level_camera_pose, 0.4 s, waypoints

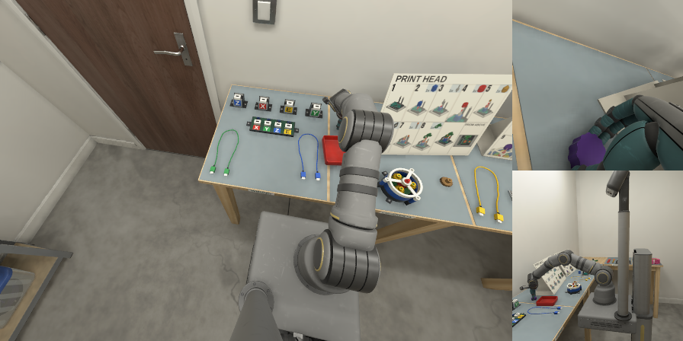R 385 669 574, 0 100 0, 93 0 38, 34, tips 13 15 105, 18 62 105, 4 62 105. Base. Camera 686, 0 89 46, 100 0 0
R596667393500600500593500538034t500500500i500500500m500500500 B500500500

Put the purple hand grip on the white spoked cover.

R596660392500600500593500538019t500508499i500493499m500496499
